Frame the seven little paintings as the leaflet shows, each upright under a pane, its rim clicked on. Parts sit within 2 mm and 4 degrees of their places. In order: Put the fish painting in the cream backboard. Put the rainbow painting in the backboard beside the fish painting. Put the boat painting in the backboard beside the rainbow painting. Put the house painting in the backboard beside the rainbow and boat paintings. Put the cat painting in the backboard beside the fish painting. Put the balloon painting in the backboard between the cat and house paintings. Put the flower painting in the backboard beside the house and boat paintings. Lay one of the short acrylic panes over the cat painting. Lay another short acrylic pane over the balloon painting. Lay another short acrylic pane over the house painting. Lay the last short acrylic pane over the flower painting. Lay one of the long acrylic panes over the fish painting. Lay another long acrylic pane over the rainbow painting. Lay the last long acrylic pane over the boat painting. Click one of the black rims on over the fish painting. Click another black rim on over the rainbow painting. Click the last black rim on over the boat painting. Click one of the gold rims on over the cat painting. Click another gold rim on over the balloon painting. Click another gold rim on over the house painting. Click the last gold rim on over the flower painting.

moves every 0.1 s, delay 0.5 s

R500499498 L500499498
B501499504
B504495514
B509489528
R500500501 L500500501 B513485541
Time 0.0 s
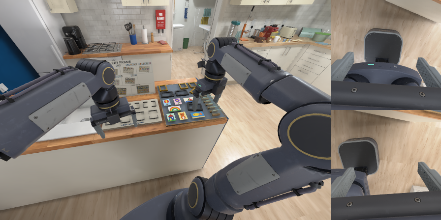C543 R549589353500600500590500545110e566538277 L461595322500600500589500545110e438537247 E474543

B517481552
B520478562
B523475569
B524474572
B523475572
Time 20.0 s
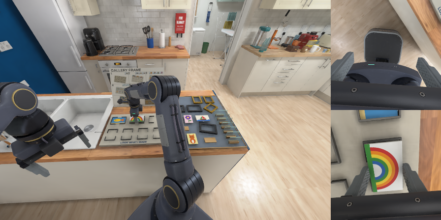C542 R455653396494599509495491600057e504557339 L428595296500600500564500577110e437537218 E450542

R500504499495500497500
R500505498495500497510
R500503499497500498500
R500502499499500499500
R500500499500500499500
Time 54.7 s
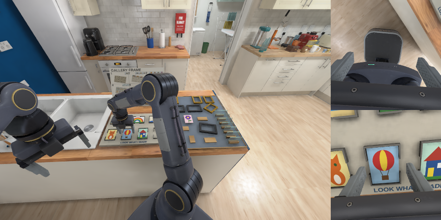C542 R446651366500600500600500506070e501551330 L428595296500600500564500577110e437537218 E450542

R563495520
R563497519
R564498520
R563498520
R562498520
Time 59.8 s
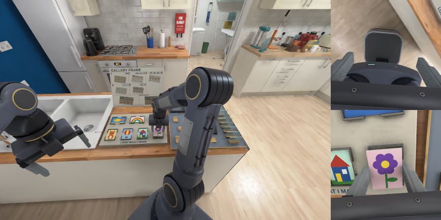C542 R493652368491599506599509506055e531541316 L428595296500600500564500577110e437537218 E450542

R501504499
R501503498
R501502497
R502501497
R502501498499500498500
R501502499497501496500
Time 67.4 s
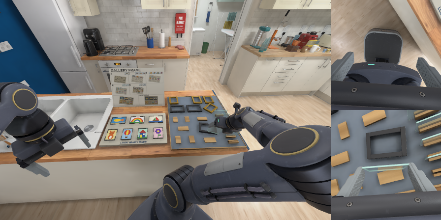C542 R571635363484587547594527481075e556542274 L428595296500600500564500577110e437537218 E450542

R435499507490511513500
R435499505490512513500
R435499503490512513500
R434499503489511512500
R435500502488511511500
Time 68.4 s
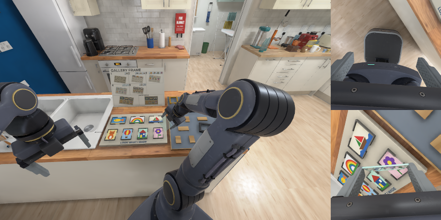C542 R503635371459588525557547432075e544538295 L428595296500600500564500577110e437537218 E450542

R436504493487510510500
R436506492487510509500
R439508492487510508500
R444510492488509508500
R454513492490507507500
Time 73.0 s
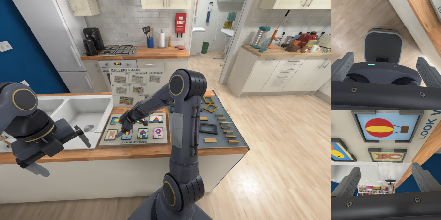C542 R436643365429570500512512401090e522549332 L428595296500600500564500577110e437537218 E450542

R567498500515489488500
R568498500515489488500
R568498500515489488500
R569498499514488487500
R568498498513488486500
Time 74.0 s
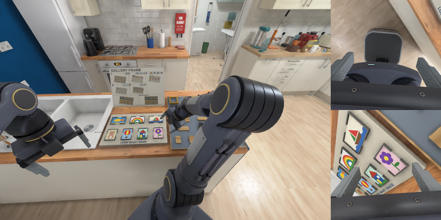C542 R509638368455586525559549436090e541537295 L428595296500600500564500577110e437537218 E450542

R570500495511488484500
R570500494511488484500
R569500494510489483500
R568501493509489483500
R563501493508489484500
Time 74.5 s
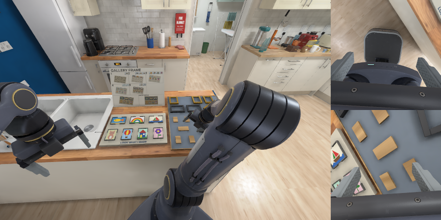C542 R549637367472588539584542467090e541537288 L428595296500600500564500577110e437537218 E450542

R561501494508490484500e491519570
R552502494507492486500e502524558
R542503493505494489500e511523541
R528503496504495492500
R516505497503497495500
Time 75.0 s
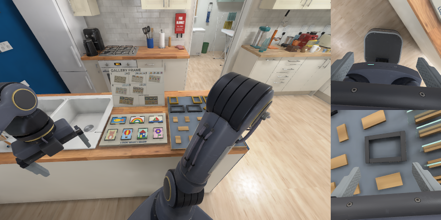C542 R582638364486586550597522490090e540538299 L428595296500600500564500577110e437537218 E450542

R507504497
R502500498500500499500
hold
hold
hold
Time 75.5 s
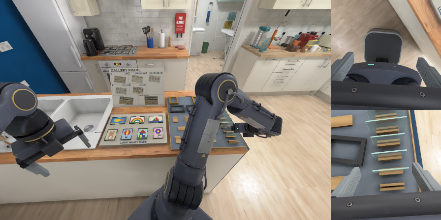C542 R606640362496582557600501505090e542550328 L428595296500600500564500577110e437537218 E450542

hold
hold
R499500499
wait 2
R500499499
hold
R500502499
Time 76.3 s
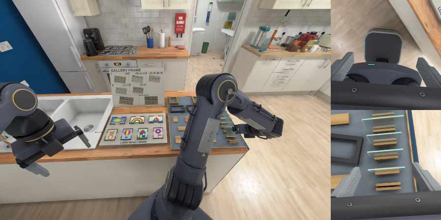C542 R606640362497582557600500505090e542550328 L428595296500600500564500577110e437537218 E450542

R500507499
R500511499
R500514499
R500514499
R500512499
R500509499
R500505499
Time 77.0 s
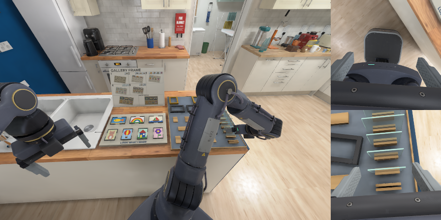C542 R606643362497582557600500505090e543552330 L428595296500600500564500577110e437537218 E450542

R499502499500500500478
hold
R500499499
hold
hold
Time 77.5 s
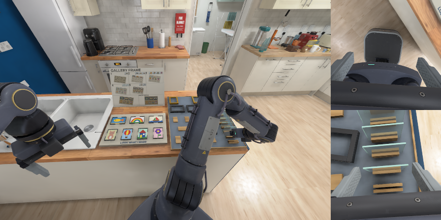C542 R606649362497582557600500505090e545555333 L428595296500600500564500577110e437537218 E450542

hold
hold
hold
hold
hold
R500494499
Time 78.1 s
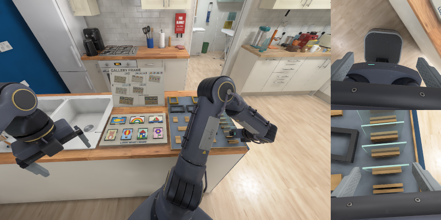C542 R606650362497582557600500505082e545555333 L428595296500600500564500577110e437537218 E450542

R500484499
R491475500499502502500
R476471502497504506500
R460474504496507511500
R448483506494510515500
R439490507492512517500e505477424
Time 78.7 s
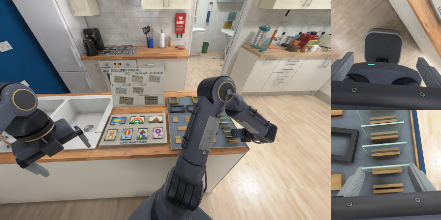C542 R606649362497582557600500505075e545555333 L428595296500600500564500577110e437537218 E450542

R437493506491513517500
R437493505490513516500
R433495506489513517500
R434497504489514517500
R433499503488514517500
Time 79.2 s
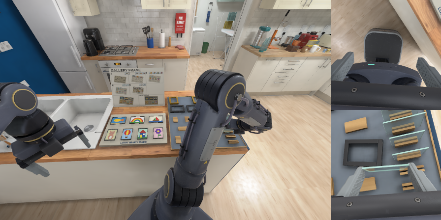C542 R587637365489585551598518491075e540538301 L428595296500600500564500577110e437537218 E450542

R434499502488513516500
R434500502487513516500
R435500501487514515500
R434501500486514514500
R432502499485514514500
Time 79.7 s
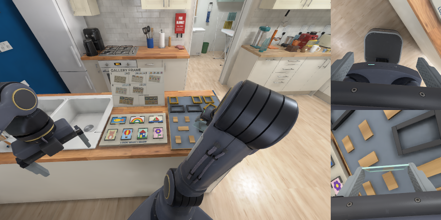C542 R554634368476588540585540465075e541536287 L428595296500600500564500577110e437537218 E450542

R433502499485514514500
R434503498485513514500
R434504498485513513500
R433505497484513512500
R435507496483513512500
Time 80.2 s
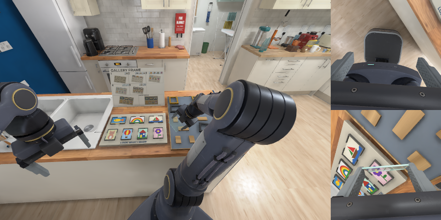C542 R515635369459588525557546432075e541537292 L428595296500600500564500577110e437537218 E450542

R437509495483512511500
R439511495484512510500
R448513496486510509500
R458517496488508507500
R470519497491506505500
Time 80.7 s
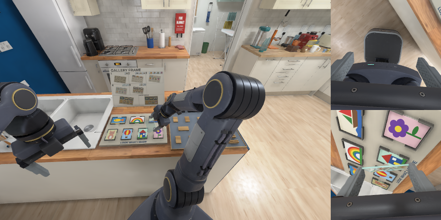C542 R482637368445583513531534411075e539539305 L428595296500600500564500577110e437537218 E450542

R485517499
R496512499499501501500
R500506499
hold
hold
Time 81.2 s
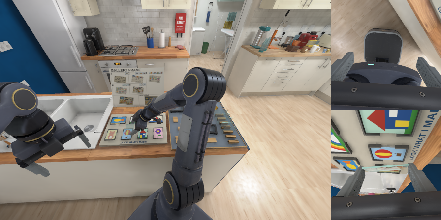C542 R452644366434575502509510401075e530545324 L428595296500600500564500577110e437537218 E450542

R500502499
R500504498
R500504498
R500503499
R500502498
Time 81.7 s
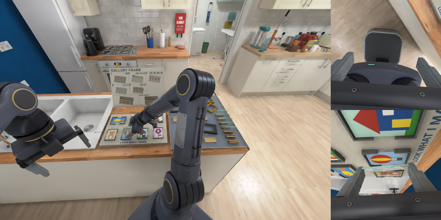C542 R447649365432574501505506400075e527548330 L428595296500600500564500577110e437537218 E450542

R499501497499500501500
R499501498497500501500
R500501499496500502500
R500502499497500504500
R500502499497500505511
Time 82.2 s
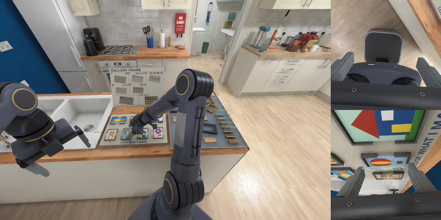C542 R447652365432574501506506400075e527549331 L428595296500600500564500577110e437537218 E450542

R500501499
R500500500500500502500
hold
hold
hold
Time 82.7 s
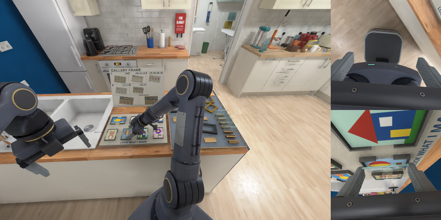C542 R447653365429570497506501400075e527551334 L428595296500600500564500577110e437537218 E450542

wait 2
R501488498
R505478498501499500504
R520475499506497497500
R538478500512494495500
R551483500516492493500
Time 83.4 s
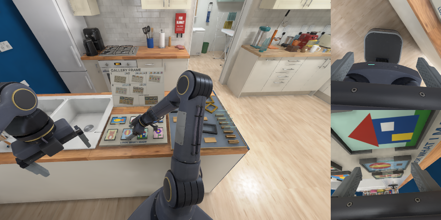C542 R447653365427568496506500400086e528553335 L428595296500600500564500577110e437537218 E450542

R560488501518490491500
R563492501518489489500
R564494501518488489500
R564495501517488489500
R565496501517488488500
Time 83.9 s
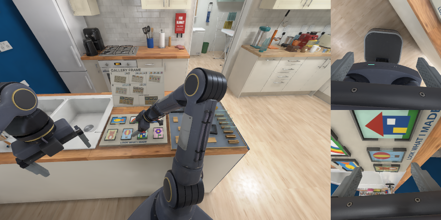C542 R459643366431572500512512402090e532546324 L428595296500600500564500577110e437537218 E450542

R564497501517488487500
R565498501516487487500
R565498500515487486500
R566498501515487486500
R563498501514487486500
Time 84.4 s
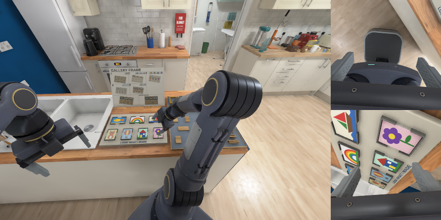C542 R493639367444582513536539415090e539539304 L428595296500600500564500577110e437537218 E450542

R564499502514487485500
R565499502513487484500
R565499501513487484500
R564499501512487484500
R565499501512487483500
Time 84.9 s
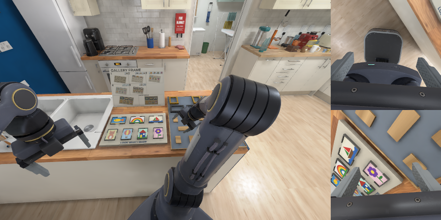C542 R528638369459587527565549441090e539537294 L428595296500600500564500577110e437537218 E450542

R563500501511488483500
R562500501510488483500
R562501501510488483500
R556501500509489484500e511514531
R547501500507491486500
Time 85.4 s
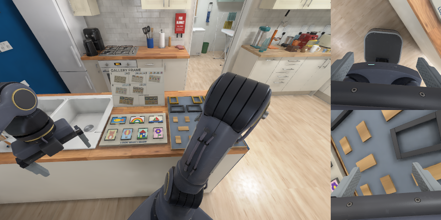C542 R567637370478588543590535475090e538537300 L428595296500600500564500577110e437537218 E450542

R537502500505493488500
R526504500504495491500
R516505499502497495500
R506503499501499498500
hold
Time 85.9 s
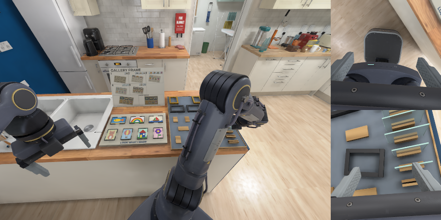C542 R598638371493584554600509499090e542544316 L428595296500600500564500577110e437537218 E450542

hold
R500499499
R500500499
R500504499
R499509499
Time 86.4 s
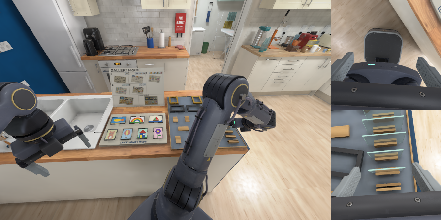C542 R606640372497582557600500505090e545547321 L428595296500600500564500577110e437537218 E450542

R500513499
R500515498
R500513498
R500511499
R500507499
R500504499500500500478
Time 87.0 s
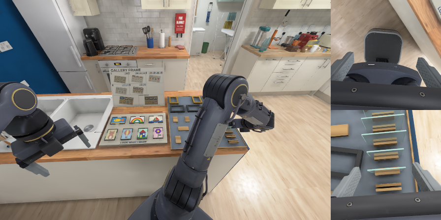C542 R606643372497582557600500505090e547549323 L428595296500600500564500577110e437537218 E450542

hold
hold
hold
hold
hold
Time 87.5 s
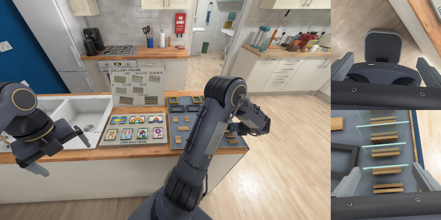C542 R606649372497582557600500505090e548551326 L428595296500600500564500577110e437537218 E450542

R499497499
R499489499
R498480498
R487474498498503504500
R473472499496506509500
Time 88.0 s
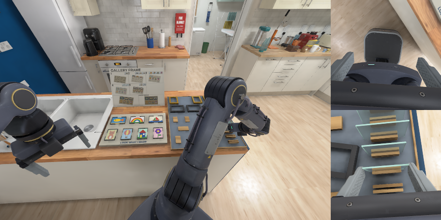C542 R606650372497582557600500505075e549551326 L428595296500600500564500577110e437537218 E450542

R457478498494510514500
R445485497492513518500
R439491497490514519500
R438494497489514519500
R438496498488515519500
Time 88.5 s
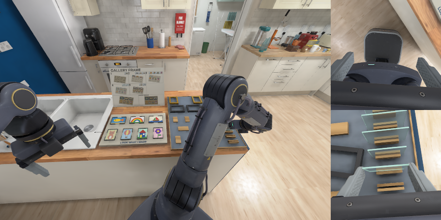C542 R603642372496583556600503503075e545547321 L428595296500600500564500577110e436537218 E450542

R438497498488515519500
R437498497487515518500
R438499497486515517500
R438500497486515517500
R437500497485515517500
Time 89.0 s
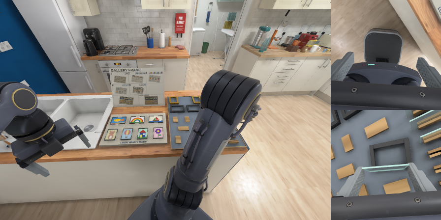C542 R574635371482587545592531477075e538538301 L428595296500600500564500577110e437537218 E450542

R438501497484515515500
R437502497483515515500
R437503497483515515500
R439505497483515514500
R439506497482515513500
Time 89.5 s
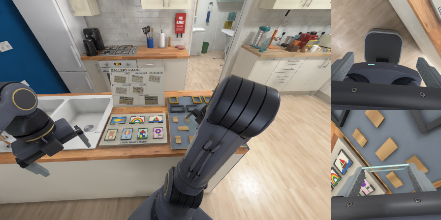C542 R540634370464588530567547443075e538536293 L428595296500600500564500577110e437537218 E450542

R440507497482514512500
R442510498482513511500
R448513498484511510500
R458517498487509508500
R469519498490507506500
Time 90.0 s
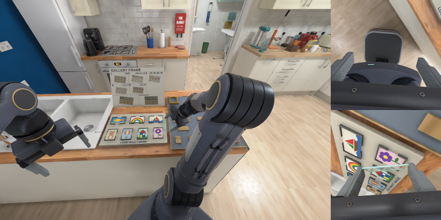C542 R503637368446583513532535412075e539538301 L428595296500600500564500577110e437537218 E450542

R484517499494505504500
R494514499
R499508499
hold
hold
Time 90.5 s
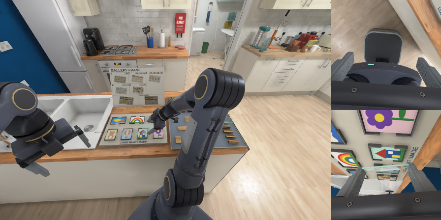C542 R475644367434575501509509401075e535543319 L428595296500600500564500577110e437537218 E450542

hold
hold
R500501499
R500503499500500501500
R500503499
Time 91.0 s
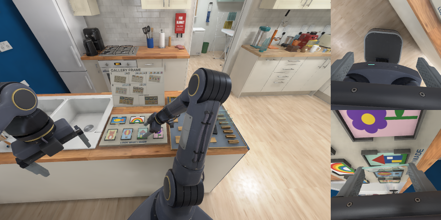C542 R472650367432573501505506400075e534545323 L428595296500600500564500577110e437537218 E450542

R500503499
R499502498
R499500497
R499500497498500501500
R500501499496500502500
R500503500496500504500
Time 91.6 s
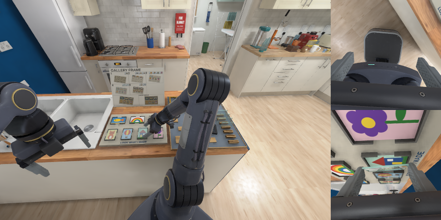C542 R472651367432573501505506400075e534546324 L428595296500600500564500577110e437537218 E450542

R500503499497500505511
R500501499498500504500
R500500499e505503504
R500500499500500501500e504502502
hold
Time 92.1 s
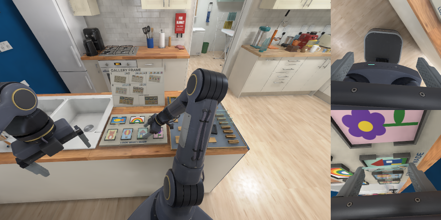C542 R471652367430571498505502400075e534547326 L428595296500600500564500577110e437537218 E450542

hold
hold
hold
hold
hold
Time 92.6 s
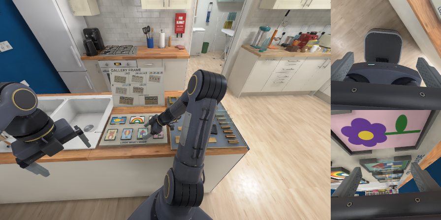C542 R471653367427568496505500400086e535549329 L428595296500600500564500577110e437537218 E450542

R501487498
R505476499502499499504
R522473500508496496500
R540477502515492493500
R553483504519490491500
R561488506521488489500
R563492505521486487500
R564494505521486486500
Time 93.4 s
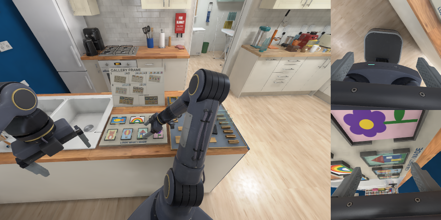C542 R474647367428569497507503400086e537545321 L428595296500600500564500577110e437537218 E450542

R565495506521485486500
R566496505520485485500
R564497505518485485500
R565497506518485484500
R565498506518484483500
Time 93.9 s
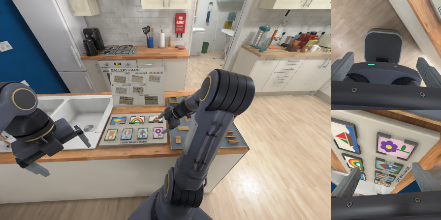C542 R501640370440579509528532409090e539540307 L428595296500600500564500577110e437537218 E450542

R565498505517484482500
R564499505516485481500
R565499505515485481500
R564499505514485481500
R565499506513484479500
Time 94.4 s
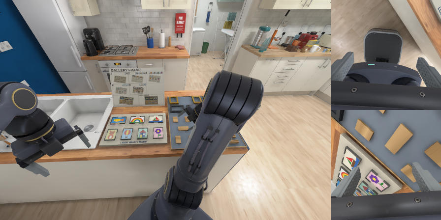C542 R540638374459587528565549442090e538538302 L428595296500600500564500577110e437537218 E450542

R561500505512485480500
R558501504511486480500
R549502503509489483500
R540502503507491486500
R526504502505494490500
